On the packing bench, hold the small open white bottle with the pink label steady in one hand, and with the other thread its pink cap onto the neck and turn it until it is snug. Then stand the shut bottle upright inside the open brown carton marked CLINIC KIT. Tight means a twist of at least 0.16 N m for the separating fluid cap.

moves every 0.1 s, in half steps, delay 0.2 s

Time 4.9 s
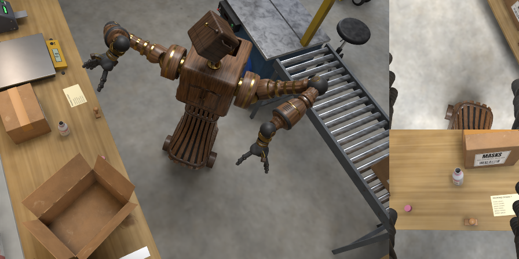C560 R421839502441574467451499587126t500425645i523574647m500574647r477574647e432845588 L627879413491591460401495511126t500576645i523426647m500426647r477426647e694806492

hold
Ri500503499r500503499
Ri500511495r500511495
Ri500517491r500517491
Ri500519489r500519489
Ri500514491r500514491
Ri500512491r500512491
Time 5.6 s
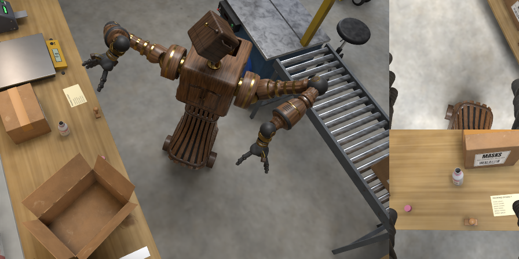C560 R421839502441574467451499587126t500425645i523585641m500574647r477585641e432845588 L627879413491591460401495511126t500576645i523426647m500426647r477426647e694806492

Ri500509493r500509493
hold
Ri500504497r500504497
R500494500e500494500 L500494500
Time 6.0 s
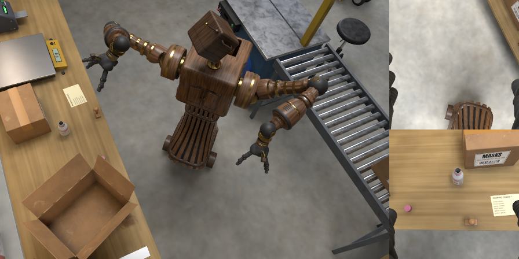C560 R421839502441574467451499587126t500424645i523599632m500574647r477599632e432845588 L627879413491591460401495511126t500576645i523426647m500426647r477426647e694806492

R500482500e500482500 L500482500e500482500
R501464502e506456508 L500466500e500466500
R501452502e519424524 L501452502e497454503
R503448501e527410532 L501448502e494450507
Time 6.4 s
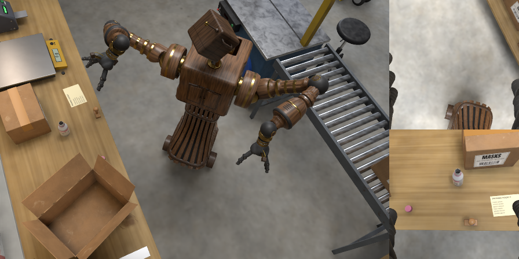C560 R420837502441574467451499587126t500424645i523603629m500574647r477603629e433843588 L627876413491591460401495511126t500576645i523426647m500426647r477426647e694804493

R503452501e516432517 L502452504e497456503
R500456500e501456502 L501458502e500460500
R498462496e493470494 L499462498e503462497
R498468496e481492480 L498468496e504468494
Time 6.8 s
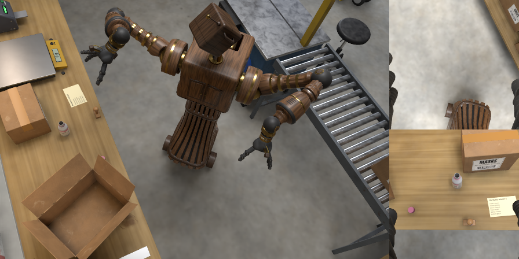C560 R421825503441574468451499587126t500424645i523603629m500574647r477603629e437826594 L627865414491591460401495511126t500576645i523426647m500426647r477426647e693793494

R500480500e468526461 L499480498e507478491
hold
hold
R499500503
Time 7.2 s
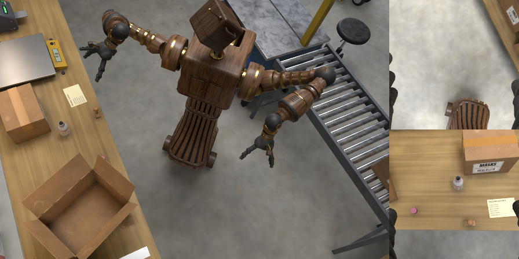C560 R421820502442574467450500587126t500424645i523603629m500574647r477603629e433825589 L627859413491591460401495511126t500576645i523426647m500426647r477426647e694786492

hold
hold
R498506490498498496500t500508500m500492500 L499512503503498507500t500491500i500509500m500509500r500509500
R498514479499496492500t500512500m500488500 L497526503508496514500t500488500i500512500m500512500r500512500
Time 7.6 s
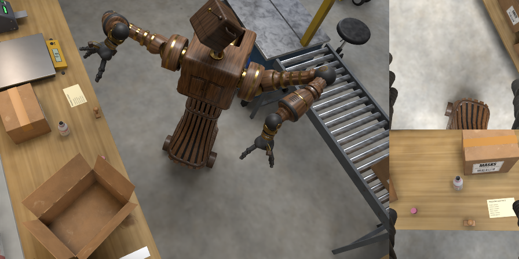C560 R421820502441574467451499587126t500424645i523603629m500574647r477603629e432826588 L627859413491591460401495511126t500576645i523426647m500426647r477426647e694786492

R498518470499496487500t500511500m500489500 L496538502512494519500t500489500i500511500m500511500r500511500
R497520468496496486500t500509499m500490499 L496542502513494520500t500491499i500511499m500511499r500511499
R496520471496496486500t500508499m500489499 L492540501511494521500t500493500i500511500m500511500r500511500
R495518474496498486500t500507500m500489500 L485538500510494518500t500494500i500511500m500511500r500511500
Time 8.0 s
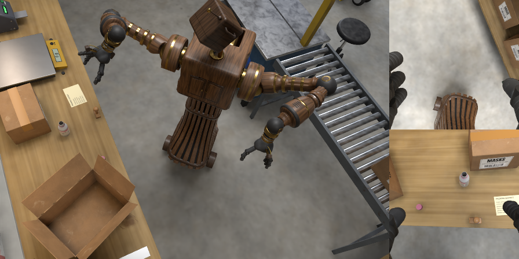C560 R420823497448578465449504586109t500435645i523603629m500562647r477603629e433824588 L626866414482592466402484506109t500565645i523438647m500438647r477438647e701799488

R495516478497498488500t500506500m500488500 L483534501511492515500t500494500i500505500m500505500r500505500
R495516478495498489500t500507500m500487500 L486534502511494515500t500493500i500504500m500504500r500504500e510616478
R494518476495498489500t500508500m500488500 L483536501512494517500t500498500i500501500m500501500r500501500e509666470
R497518473494498487500t500508500m500488500e500494496 L477540497512492519500t500491501i500508500m500508500r500508500e494642472
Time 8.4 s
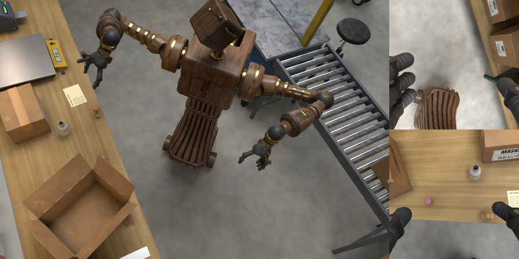C560 R419828491456581462448511584088t500443645i523603629m500549647r477603629e433822588 L623874414471592472405470499091t500558646i523449647m500449647r477449647e707820482

R496518471494500487500t500509500m500489500e504484500 L475542493512492519500t500497499i500501500m500501500r500501500
R493518475494500487500t500509500m500495500e504486498 L472542495512492519500t500493500i500503500m500503500r500503500
R492520475494500485500t500509500m500496500e500490496 L464542498515490520500t500499499i500497500m500497500r500497500
R490522472493502483500t500509500m500498500e499492494 L459544496516490521500
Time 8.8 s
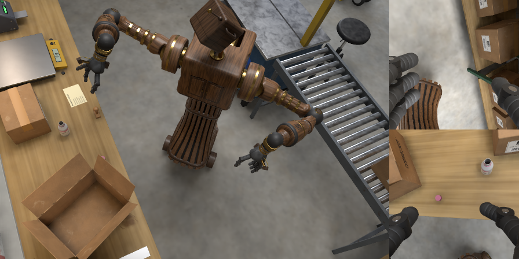C560 R418832485464584459449519584066t500451645i523603629m500535647r477603629e433821587 L617883413459589479410457491081t500552646i523453647m500453647r477453647e707850477

R489524465491502484500t500509500 L453550492518488523500
R489524464491504484500t500501499m500496499 L450554489521486524500
R487524464490504482500t500510498i500497503m500481496r500497503 L445552489521486524500
R486522467490506482500t500505500i500500499m500499500r500500499 L443550490522486521500
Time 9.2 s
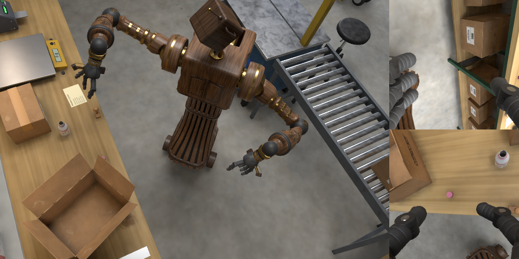C560 R416838478474585454453530583055t500460645i523603629m500533647r477603629e433819585 L607894412446583487420444477083t500551645i523451647m500451647r477451647e698876474

R484524468488506483500m500504501 L440550491524486520500
R481522467489508485500i500501499r500501499 L439548489524486520500
R479522468489508485500t500501500i500504496r500504496 L438548488524488520500
R478520470490510487500i500504496r500504496 L436548488526488519500
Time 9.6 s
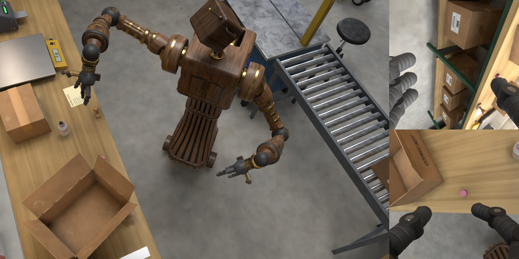C560 R413843471483584449461542582046t500465645i523600632m500529646r477600632e433816583 L594905410433574495434438458083t500551645i523450647m500450647r477450647e680900474

R477520471488510488500 L434548489527488517500
R474520470488510488500i500502498r500502498 L432546488525488518500
R470520471488512488500 L429546487525488518500
R469520474488514488500 L429546487527488517500
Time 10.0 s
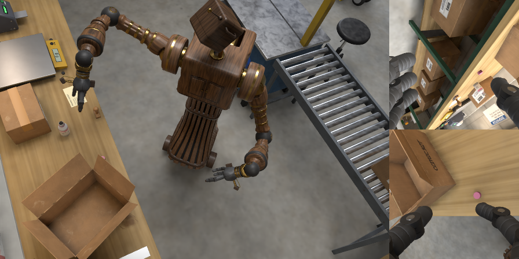C560 R408848464488581443473552581048t500466645i523600632m500532647r477600632e433812580 L579916407423564503447440440083t500551645i523450647m500450647r477450647e660914475

R469518474487514490500 L427546488529488518500
R467518475488514492500 L423546488529488516500
R464518476488514492500 L420546487527488517500
R462518477488514492500 L418544487527488517500
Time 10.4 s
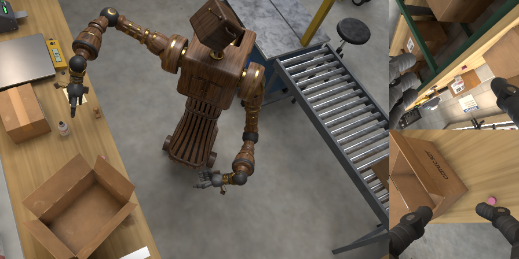C560 R401852457489577437486561578048t500466645i523600632m500532647r477600632e433810576 L562926405415552508461449424083t500551645i523450647m500450647r477450647e641921477

R461518480489514494500 L416544488527490517500
R459516481487516495500 L415544489529490516500
R457516481487516495500 L412542488529488516500
R456516484488516497500 L410540489528486514500
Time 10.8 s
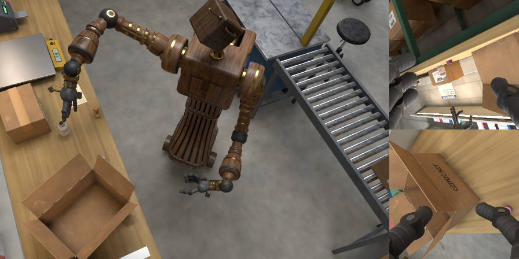C560 R392857452486572432498569573048t500466645i523600632m500532647r477600632e433808572 L543936402408538511473462411083t500551645i523450647m500450647r477450647e625922477

R454516485488516498500 L410540489527486512500
R453514488488516498500 L410540489529486511500
R452514490488518498500 L411538491529484511500
R457512490489516500500 L420534491526484509500
